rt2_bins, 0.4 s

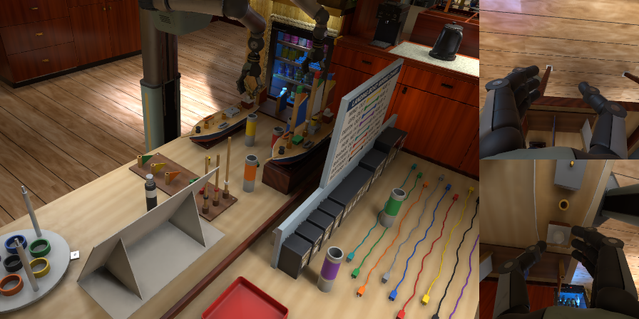R 385 71 980, -3 -7 -100, -99 -13 4, 40, tips 0 -30 145, 23 28 146, 0 28 147, -23 28 146. L 536 539 974, -1 5 -100, 99 -13 -1, 63, tips 0 41 145, 23 -40 146, 0 -40 147, -23 -39 146. Base. Camera 1154 -1395 1726, -39 72 -57, 85 52 7

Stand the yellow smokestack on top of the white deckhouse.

0 137 68 130 131 126 93 175 128 128 128 128 128 128 128 128 128 128 128 128 128 128 128 128 128 128 127 128 128 128 128 128 128 128 128 128 128 128 128 128 128 128
